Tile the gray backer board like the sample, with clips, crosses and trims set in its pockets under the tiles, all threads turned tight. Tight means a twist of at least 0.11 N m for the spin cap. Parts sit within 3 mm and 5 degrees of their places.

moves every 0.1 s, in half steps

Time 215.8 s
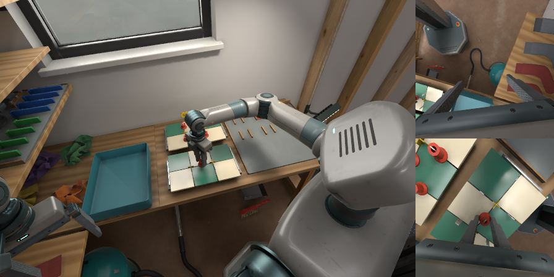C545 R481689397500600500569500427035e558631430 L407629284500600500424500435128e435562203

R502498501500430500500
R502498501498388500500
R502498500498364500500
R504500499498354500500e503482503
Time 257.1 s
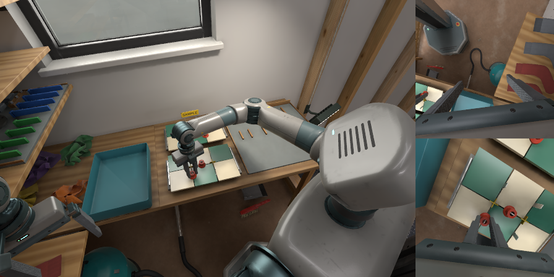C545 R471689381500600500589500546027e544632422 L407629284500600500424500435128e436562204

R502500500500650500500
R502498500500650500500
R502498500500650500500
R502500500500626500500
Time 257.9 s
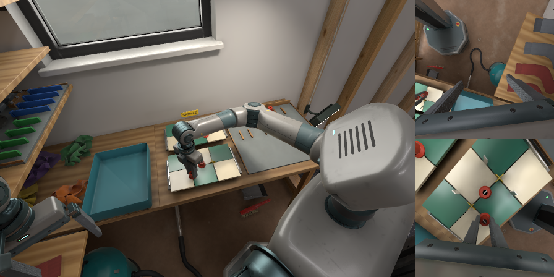C545 R471689381501600500576499435027e544636421 L408629284500600500424500435128e436562204

hold
R502498500500500502510
R502498500500500502508
hold
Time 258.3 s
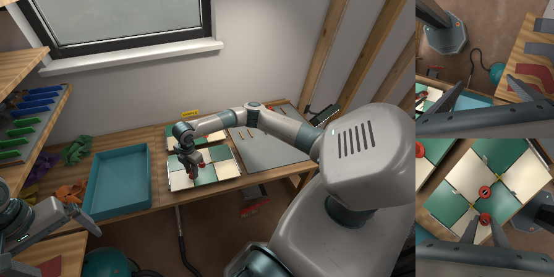C545 R470689381500600500576500435035e544636421 L407629284500600500424500435128e436562204

hold
R504498499500492500500
R504498499500454500500
R502498500500410500500
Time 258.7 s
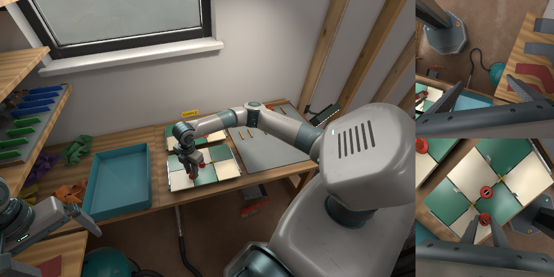C545 R471689380500600500583500444035e544636421 L407629284500600500424500435128e436562204

R502498501500374500500
R502498501500356500500
R502498500500352500500
R502498500500350500500
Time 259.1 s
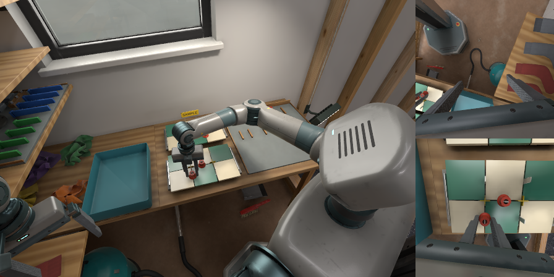C545 R470689381500600500598500518035e544633422 L407629284500600500424500435128e436562204

R502498500500350500500
R504498499500350500500
R504500499498350500500
R504498499498350500500
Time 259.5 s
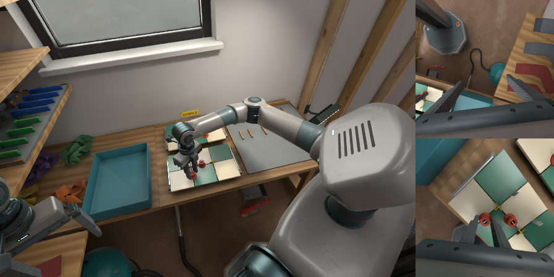C545 R471690380501600500561500579035e544630422 L407629284500600500424500435128e436562204

R502498501498350500500
R502498501500350502500
R502498500500350502500
R502498500500350502500
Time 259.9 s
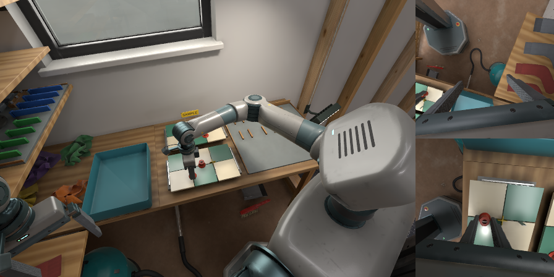C545 R471690381500600500473500596035e544628423 L407629284500600500424500435128e436562204

R502498500500350500500
R502498500500350500500
R502498500500350500500
R502498500500350500500
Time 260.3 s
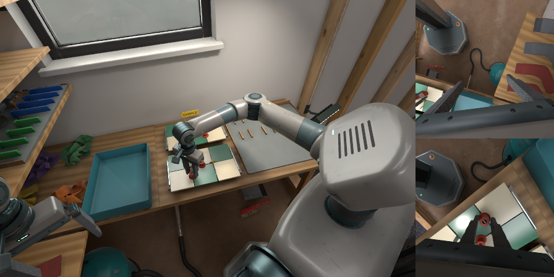C545 R470690381500600500410500544035e544626423 L407629284500600500424500435128e436562204

R504498499500350500500
R504498499500350500500
R504498499500350500500
R502498500500350500500
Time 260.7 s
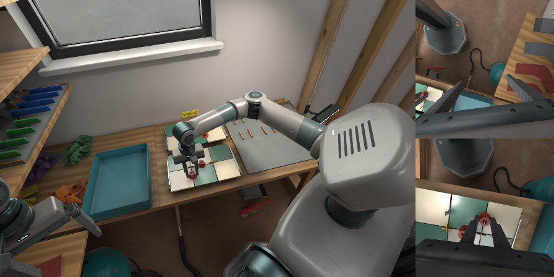C545 R471690381500600500407500464035e544625423 L407629284500600500424500435128e436562204

R502498500500350500500
R502498500500350500500
R502498500500350500500
R502498500500350500500
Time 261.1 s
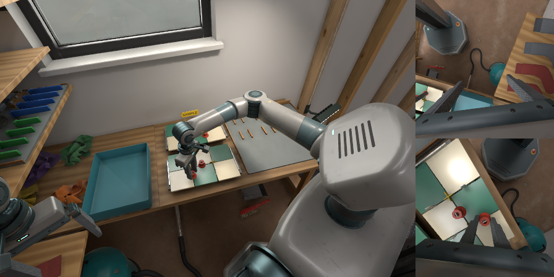C545 R470690381500600500464500407035e544623423 L407629284500600500424500435128e436562204

R502498500500350500500
R502498500500358500500
R504498499500396500500
hold
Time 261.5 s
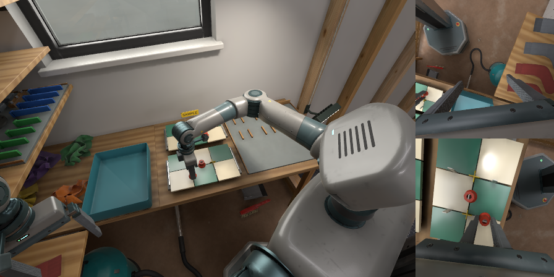C545 R470689380500600500535500406035e544622423 L407629284500600500424500435128e436562204

hold
R502498501500494502489
hold
hold
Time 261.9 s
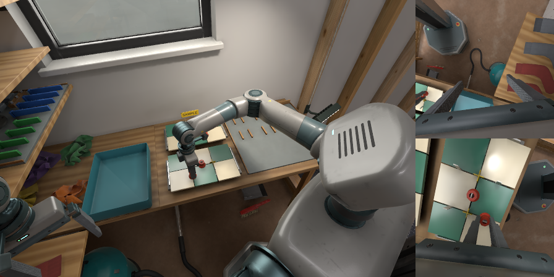C545 R471689381500600500540500408027e544622423 L407629284500600500424500435128e436562204

hold
R502498500500508500496
R502498500500546500500
R502498500500590500500
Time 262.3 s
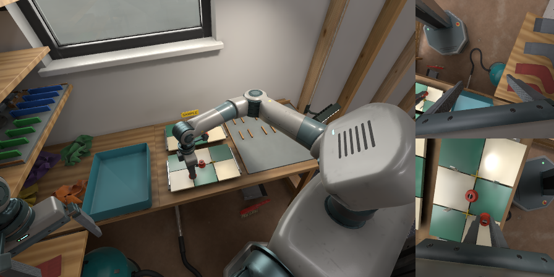C545 R471689381500600500534500406026e544622423 L407629284500600500424500435128e436562204

R502498500500626500500
R502498500500642500500
R502498500500648500500
R502498500500650500500
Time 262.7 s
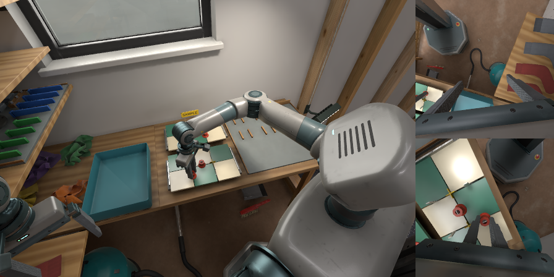C545 R471690381500600500454500411026e544623423 L407629284500600500424500435128e436562204

R502498500500650500500
R502498500500650500500
R502498500500650500500
R502498500500650502500
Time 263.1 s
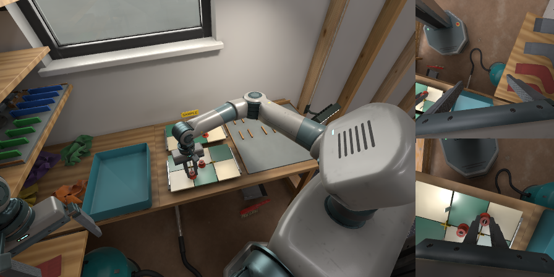C545 R470690381501600500403500475026e544625423 L407629284500600500424500435128e436562204

R502498500500650502500
R504498499500650502500
R502498500500650500500
R502498500500650500500
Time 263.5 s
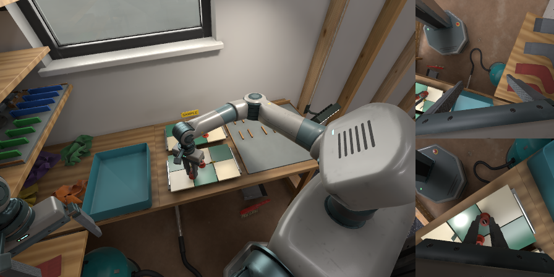C545 R470690381500600500416500555026e544626423 L407629284500600500424500435128e436562204

R502498500500650500500
R502498500500650500500
R504498499500652502500
R504498499500652502500
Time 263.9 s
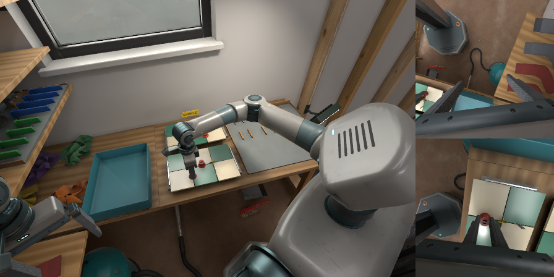C545 R470690381500600500484500599026e544628422 L407629284500600500424500435128e436562204

R502498500500650500500
R502498500500650500500
R502500500500650500500
R502498500500650500500
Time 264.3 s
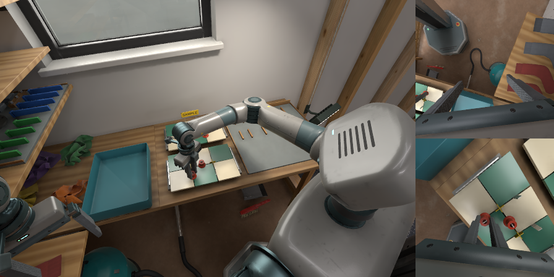C545 R471690381500600500563500578026e544630422 L408629284500600500424500435128e436562204

R502498500500650502500
R502498500500650500500
R502498500500650502500
R502498500500650500500
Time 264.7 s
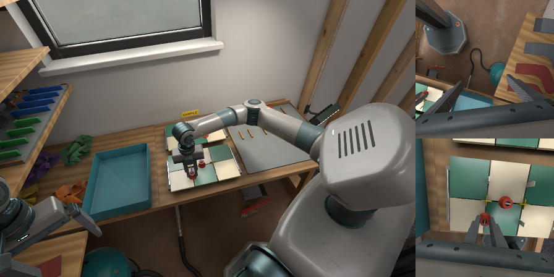C545 R471690381500600500600500506026e544633422 L408629284500600500424500435128e436562204

R502498500500650500500
R502498500500642500500
R502498500500604502500
R502498500500560502500
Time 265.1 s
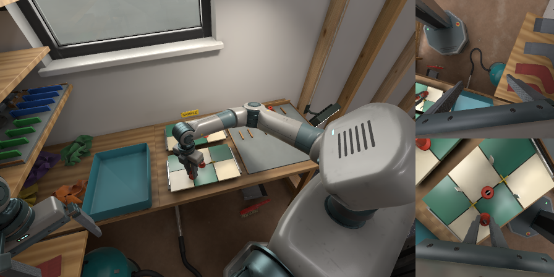C545 R471690381500600500579500439026e544636421 L407629284500600500424500435128e436562204

hold
hold
R502498500
hold
R502498500500500500510
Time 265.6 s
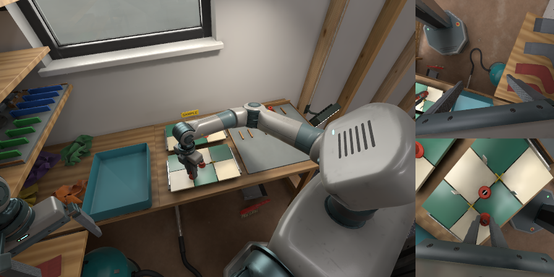C545 R471690381500600500576500435026e544637421 L407629284500600500424500435128e436562204

R502498500500500500508
hold
hold
R504498499500476500500
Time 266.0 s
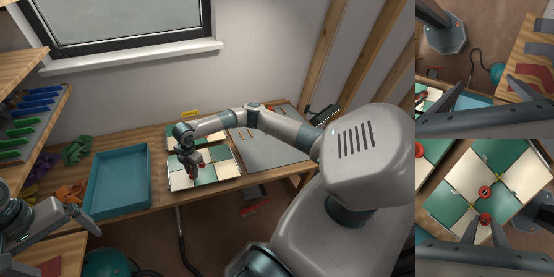C545 R470690381500600500576500435034e544637421 L407629284500600500424500435128e436562204

R504498499500434500500
R502498500500394500500
R502498500500370502500
R502498501498362500500
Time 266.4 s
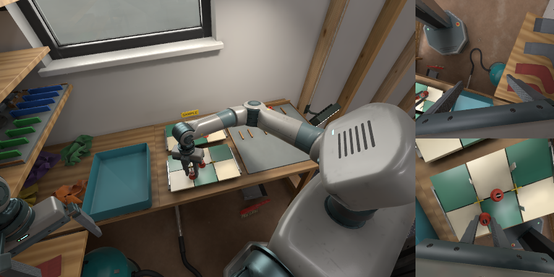C545 R470690381500600500597500475034e544635421 L407629284500600500424500435128e436562204

R504498499498358500500
R502498501500358500500
R502498500500358502500
R502498500500358502500
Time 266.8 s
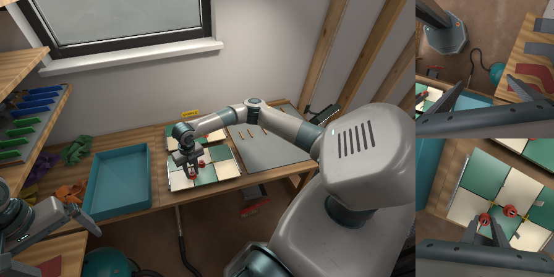C545 R470690381500600500581500559034e544632422 L407629284500600500424500435128e436562204

R502498500500358500500
R502498500500358500500
R502498500500358500500
R504498499500356500500
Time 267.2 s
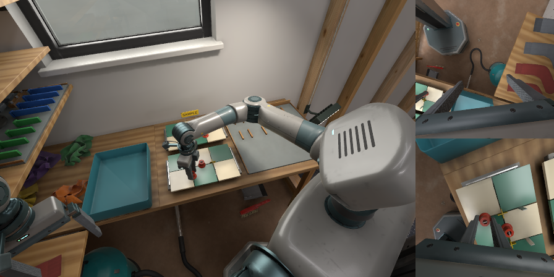C545 R470690381500600500525500597034e544630422 L407629284500600500424500435128e436562204

R504498499500356500500
R504498501500358500500
R502498501500358500500
R502498500500358500500
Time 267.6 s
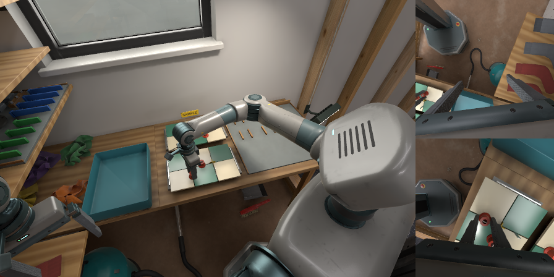C545 R471690381500600500440500580034e544627423 L407629284500600500424500435128e436562204

R502498500498358500500
R502498500498358500500
R502498500500358500500
R502498500500358500500
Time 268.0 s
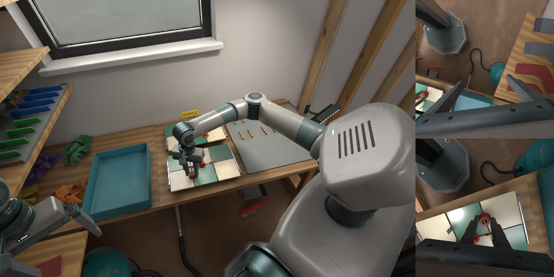C545 R471690381500600500403500524034e544626423 L407629284500600500424500435128e436562204

R502498500500358500500
R502498500500358500500
R502498500500358500500
R502498500500358500500
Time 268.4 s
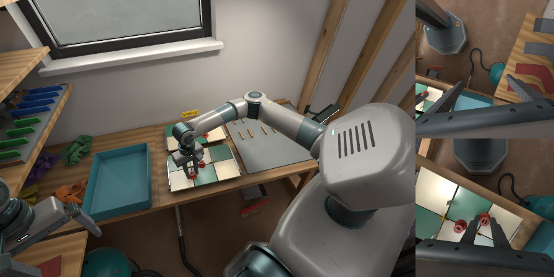C545 R470690381500600500420500439034e544624423 L407629284500600500424500435128e436562204

R504498499500358500500
R504498499500380500500
R504498499500422500500
hold
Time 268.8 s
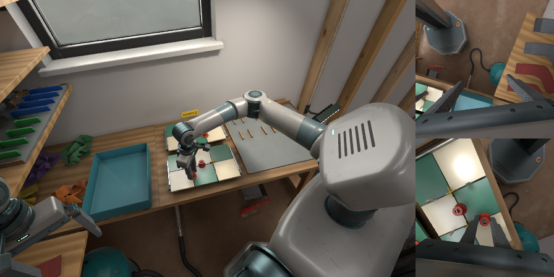C545 R471690381500600500470500405034e544623423 L407629284500600500424500435128e436562204

hold
R502498500500498500489
hold
hold
hold
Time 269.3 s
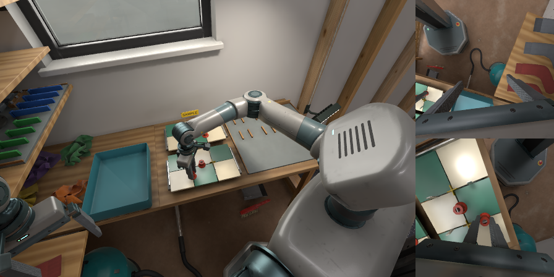C545 R471690380500600500472500404027e544623423 L407629284500600500424500435128e436562204

R502498501500524502496
R502498501500566502500
R502498501500606502500
R502498500500630500500
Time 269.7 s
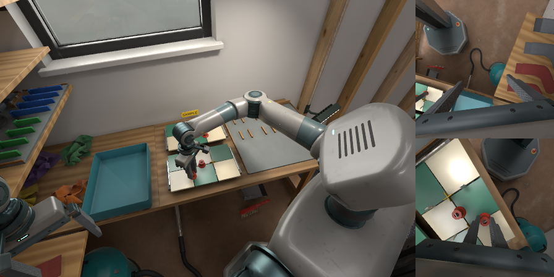C545 R471690381500600500447500415027e544624423 L408629284500600500424500435128e436562204

R502498500500638500500
R502498500500640500500
R502498500500642500500
R502498500500642500500
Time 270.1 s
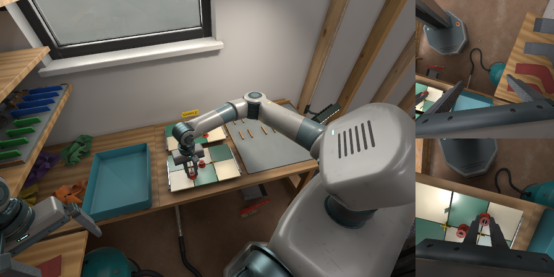C545 R471690381500600500403500476027e544625423 L407629284500600500424500435128e436562204

R502498500500642500500
R502498500500642502500
R502498500500642502500
R502498500500644502500
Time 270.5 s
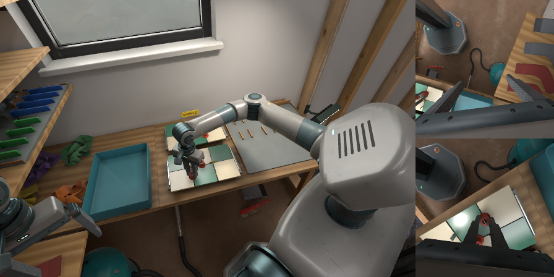C545 R471690381500600500415500552027e544627423 L408629284500600500424500435128e436562204

R502498500500644500500
R502498500500642500500
R502498500500642500500
R502498500500642502500
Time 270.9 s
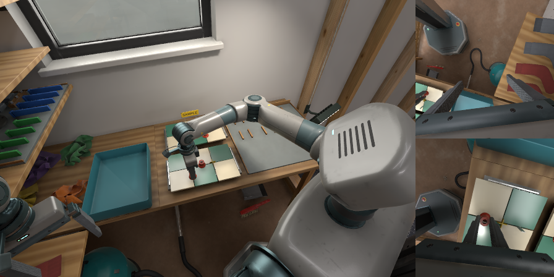C545 R471690381500600500477500597027e544629422 L407629284500600500424500435128e436562204

R502498500500642502500
R502498500500642500500
R502498500500642500500
R502498500500642500500
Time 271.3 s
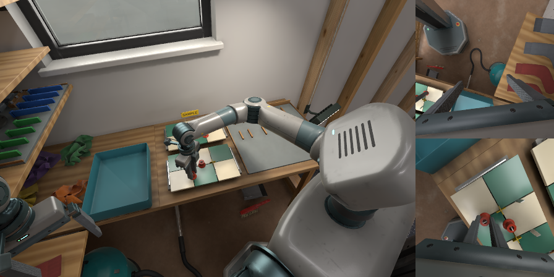C545 R471691381500600500553500585027e544631422 L408629284500600500424500435128e436562204

R502496500500642500500
R502498500500644500500
R502498500500644500500
R502498500500644500500
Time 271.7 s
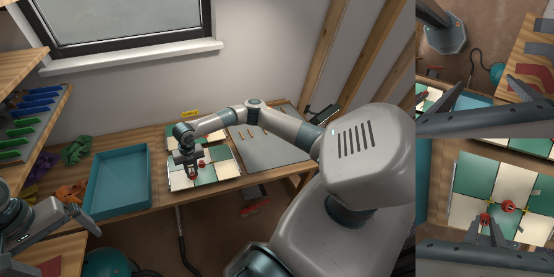C545 R470691381500600500598500522027e544633422 L407629284500600500424500435128e436562204

R502498500500644500500
R502498500500644500500
R502498500500620500500
R502498500500578500500
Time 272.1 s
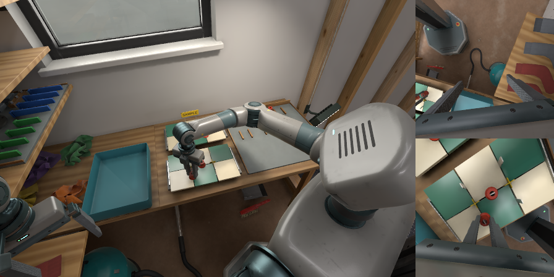C545 R471690381500600500586500448027e544636421 L408629284500600500424500435128e436562204

R502498500
hold
hold
hold
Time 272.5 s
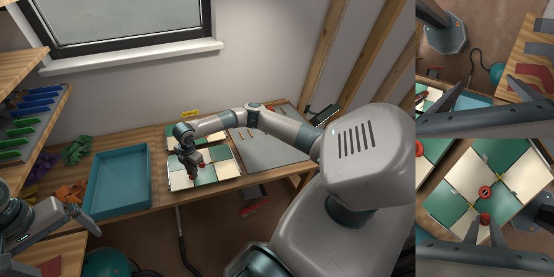C545 R470690381500600500576500435027e544637421 L407629284500600500424500435128e436562204

R502498500500502500510
R502498500500500500509
hold
hold
